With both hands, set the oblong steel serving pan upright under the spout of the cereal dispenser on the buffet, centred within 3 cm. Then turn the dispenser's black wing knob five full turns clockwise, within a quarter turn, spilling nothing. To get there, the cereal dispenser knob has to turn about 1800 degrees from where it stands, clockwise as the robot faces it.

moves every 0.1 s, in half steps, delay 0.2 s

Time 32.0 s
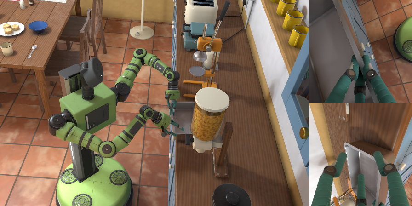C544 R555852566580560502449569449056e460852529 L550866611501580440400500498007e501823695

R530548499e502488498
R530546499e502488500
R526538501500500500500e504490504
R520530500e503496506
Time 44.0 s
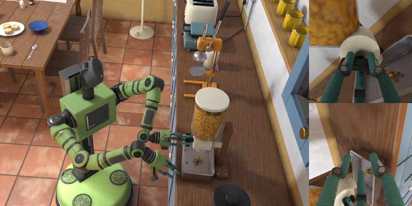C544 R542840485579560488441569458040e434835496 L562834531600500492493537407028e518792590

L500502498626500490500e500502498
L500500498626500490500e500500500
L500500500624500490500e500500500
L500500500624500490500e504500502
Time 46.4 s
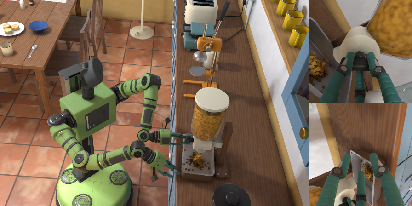C544 R542840485579560488441569458040e434835496 L562833532600500492500400501028e513788590

hold
hold
hold
hold
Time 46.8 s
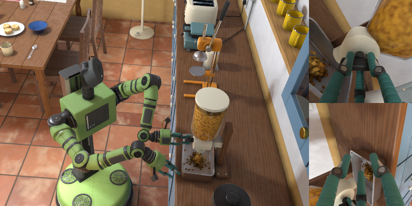C544 R542840485579560488441569458040e434835496 L562833532600500492500400501028e513788590

hold
hold
hold
L500500500500498500540
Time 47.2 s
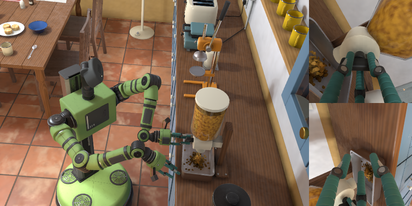C544 R542840485579560488441569458040e434835496 L562833532600500492500400501028e513788590

L500500500500498500540
L500502500502500500540
L500502500502500500537
hold
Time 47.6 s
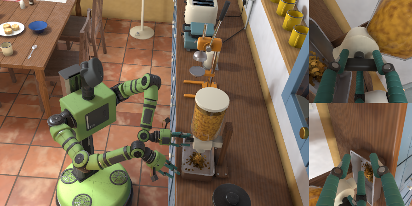C544 R542840485579560488441569458040e434835496 L562833532600500492500400501072e513788590

hold
L500500500498500500500
L500500498475500503500
L500502498445500506500
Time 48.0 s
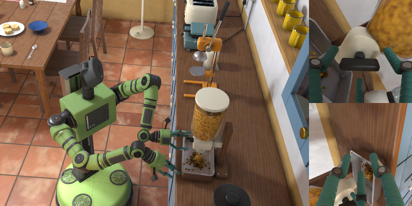C544 R542840485579560488441569458040e434835496 L562833532600500492500400500087e513788590

L500502498413500508500
L500504498392500508500
L500502498382500509500
L498502498380500510500
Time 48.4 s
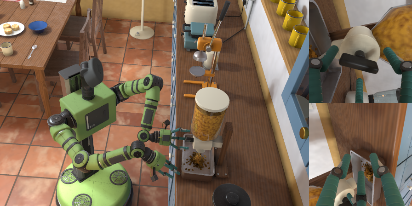C544 R542840485579560488441569458040e434835496 L562834532600500492504411545087e518791591

L498500498380500510500e543540511
L498500500380500510500
L498500500378500510500
L498500500378500508500e522524504
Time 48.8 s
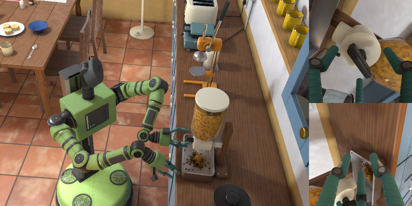C544 R542840485579560488441569458040e434835496 L562834532600500492507459591087e523796592

L498500500378500508500e506510501
L498500500380500508500e498498498
L496500500380500510500e494494499
L496500500380500510500e498496500
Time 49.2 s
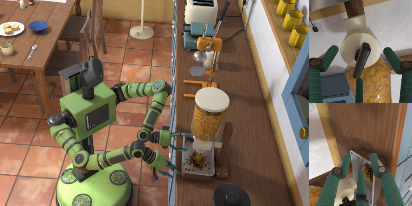C544 R542840485579560488441569458040e434835496 L561834532600500492507544590087e528802593

L496500500378500510500e500500500
L498500500378500510500e500500500
L498500500378500510500e500498500
L498500500378500510500e496494500
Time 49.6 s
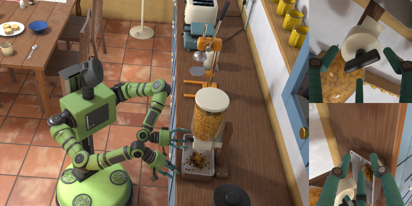C544 R542840485579560488441569458040e434835496 L561834532600500492503594534087e528801593

L498500500378500510500e498496500
L498500500380500510500e500500502
L500500500380500510500e500500502
L500500502378500510500e500500502
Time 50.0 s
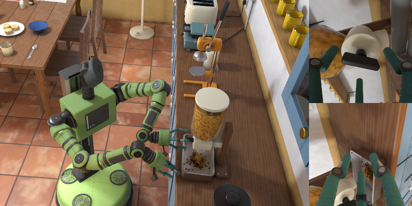C544 R542840485579560488441569458040e434835496 L560834532600500492497591458087e528801593

L500500500378500510500e502500500
L500502498378500510500e502504498
L500502496380500510500e500504496
L500504496380500508500e498502496
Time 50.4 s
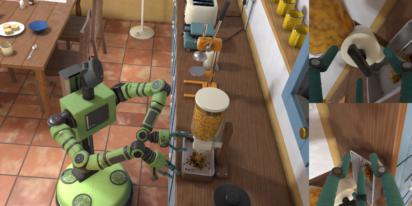C544 R542839485579560488441569458040e434835496 L560834532600500492493535407087e528801593

R500500498 L498502496386500509500e502506496
L500502496398500509500
L500500498429500506500
L502502500463500504500
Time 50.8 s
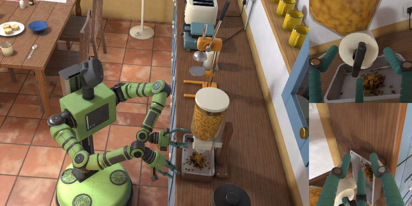C544 R542839485579560488441569458040e434835496 L560834531600500492492464407087e529803593

hold
L500500500498500500460
L498500500500500498460
L500500500500500500460
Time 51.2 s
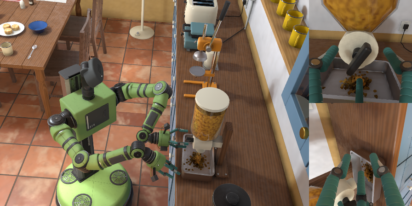C544 R542840485579560488441569458040e434835496 L560835531600500492493449414087e530805593

L500500500500500500460
L500500500500500500460
L500498500500500500468
L500500498502500500500
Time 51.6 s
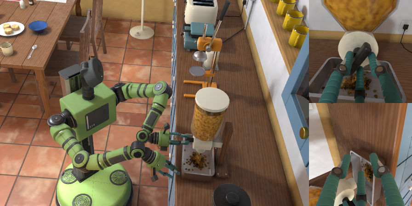C544 R542840485579560488441569458040e434835496 L560835531600500492493449414022e530805593

L500500500524500499500
L500502500555500496500
L500502500587500492500
L500502502608500490500e465460492
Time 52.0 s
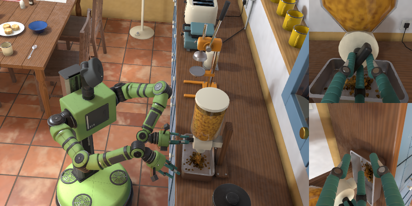C544 R542840485579560488441569458040e434835496 L560835531600500492493456410022e530804593

L500502502618500489500
L500500504622500490500
L500500504622500490500
L500498504622500490500
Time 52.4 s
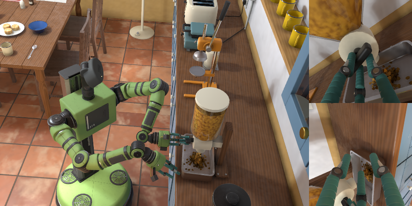C544 R542840485579560488441569458040e434835496 L561835532600500492492522403022e524798591

L500498504622500490500
L500496502622500490500
L500496502622500490500e474478495
L500494502622500490500e490488501
